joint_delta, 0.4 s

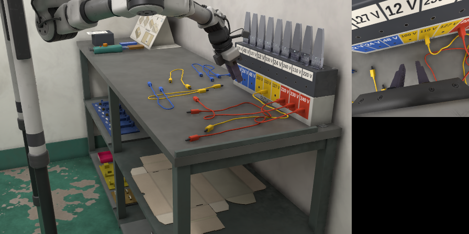R joints 64 107 -105 105 82 -53 49, 816 -133 86, 43 -3 -90, -6 -100 0, 28. Torso joints 620. Base. Camera 22 -1338 489, 39 85 -36, 91 -42 -1

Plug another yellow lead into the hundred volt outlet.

R402510509565450450670500 B500500500
